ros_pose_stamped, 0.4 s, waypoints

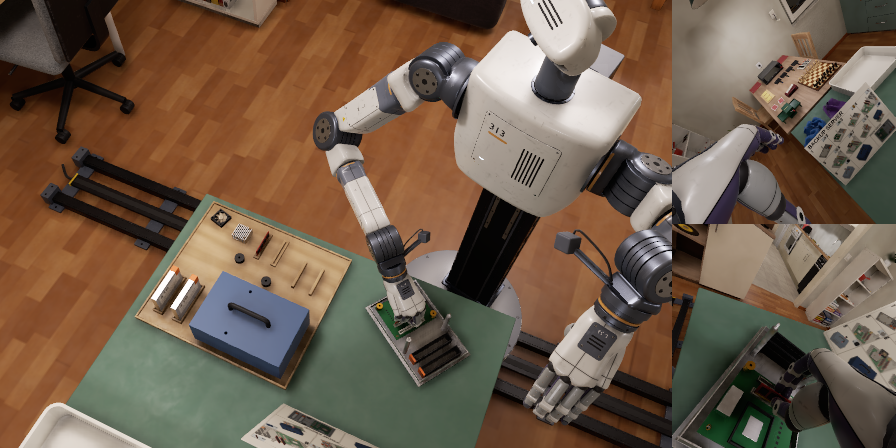R 346 -34 52, 2 5 -100, 35 93 5, 5, tips 18 38 123, 21 59 126, 8 56 124, -10 43 56, -22 42 51. L 522 259 602, 0 0 -100, -100 0 0, 96, tips 15 12 123, 21 -106 124, 4 -106 125, -13 -107 122, -28 -104 102. Base. Camera 954 171 1487, -42 -30 -86, -62 79 3
right_pose: {position: {x: 0.3456, y: -0.0344, z: 0.0520}, orientation: {x: 0.179, y: 0.984, z: 0.025, w: 0.004}}
right_gripper: {position: 0.0051}
right_thumb: {thumb_x: 0.0184, thumb_y: 0.0377, thumb_z: 0.1231}
right_index: {index_x: 0.0213, index_y: 0.0592, index_z: 0.1259}
right_middle: {middle_x: 0.0077, middle_y: 0.0562, middle_z: 0.1242}
right_ring: {ring_x: -0.0101, ring_y: 0.0428, ring_z: 0.0560}
right_little: {little_x: -0.0217, little_y: 0.0415, little_z: 0.0507}
left_pose: {position: {x: 0.5222, y: 0.2593, z: 0.6025}, orientation: {x: 0.707, y: -0.707, z: 0.000, w: 0.000}}
left_gripper: {position: 0.0960}
left_thumb: {thumb_x: 0.0151, thumb_y: 0.0120, thumb_z: 0.1231}
left_index: {index_x: 0.0211, index_y: -0.1057, index_z: 0.1242}
left_middle: {middle_x: 0.0040, middle_y: -0.1062, middle_z: 0.1253}
left_ring: {ring_x: -0.0125, ring_y: -0.1069, ring_z: 0.1216}
left_little: {little_x: -0.0281, little_y: -0.1044, little_z: 0.1022}
base: {forward: 0.0000, left: 0.0000, turn_left: 0.000}

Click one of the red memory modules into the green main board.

right_pose: {position: {x: 0.3456, y: -0.0344, z: 0.0519}, orientation: {x: 0.174, y: 0.984, z: 0.025, w: 0.004}}
right_gripper: {position: 0.0000}
right_thumb: {thumb_x: 0.0154, thumb_y: 0.0387, thumb_z: 0.1241}
right_index: {index_x: 0.0233, index_y: 0.0518, index_z: 0.1258}
right_middle: {middle_x: 0.0067, middle_y: 0.0522, middle_z: 0.1252}
right_ring: {ring_x: -0.0101, ring_y: 0.0398, ring_z: 0.0660}
right_little: {little_x: -0.0207, little_y: 0.0395, little_z: 0.0597}
left_pose: {position: {x: 0.5221, y: 0.2591, z: 0.6026}, orientation: {x: 0.707, y: -0.707, z: 0.000, w: 0.000}}
base: {forward: -0.0001, left: 0.0001, turn_left: 0.000}
